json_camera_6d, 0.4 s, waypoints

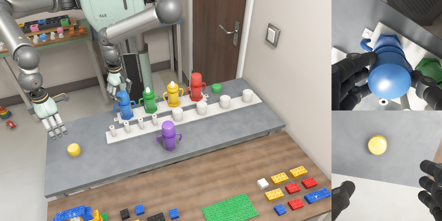R -448 64 1041, 8 72 68, 53 55 -64, 85, tips 0 -52 145, 23 51 146, 0 51 147, -23 50 147. L -218 -76 1255, 6 73 68, 73 -50 46, 52, tips 0 39 144, 23 -20 145, 0 -31 147, -23 -22 145. Base. Camera 933, -7 -73 -68
{"right": {"position": [-0.448, 0.064, 1.041], "rotation": [0.843, -0.413, 0.344, 0.533, 0.551, -0.642], "gripper": 0.085, "thumb": [0.000, -0.052, 0.145], "index": [0.023, 0.051, 0.146], "middle": [0.000, 0.051, 0.147], "ring": [-0.023, 0.050, 0.147]}, "left": {"position": [-0.218, -0.076, 1.255], "rotation": [-0.678, -0.471, 0.564, 0.732, -0.500, 0.463], "gripper": 0.052, "thumb": [0.000, 0.039, 0.144], "index": [0.023, -0.020, 0.145], "middle": [0.000, -0.031, 0.147], "ring": [-0.023, -0.022, 0.145]}, "base": [0.000, 0.000, 0.000]}

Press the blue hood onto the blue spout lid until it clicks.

{"right": {"position": [-0.447, 0.064, 1.041], "rotation": [0.843, -0.411, 0.347, 0.532, 0.550, -0.643], "gripper": 0.085, "thumb": [0.000, -0.052, 0.145], "index": [0.023, 0.050, 0.146], "middle": [0.000, 0.050, 0.147], "ring": [-0.023, 0.050, 0.147]}, "left": {"position": [-0.219, -0.085, 1.247], "rotation": [-0.682, -0.460, 0.568, 0.727, -0.510, 0.459], "gripper": 0.066, "thumb": [0.000, 0.047, 0.144], "index": [0.023, -0.036, 0.146], "middle": [0.000, -0.041, 0.147], "ring": [-0.023, -0.037, 0.147]}, "base": [0.000, 0.000, 0.001]}
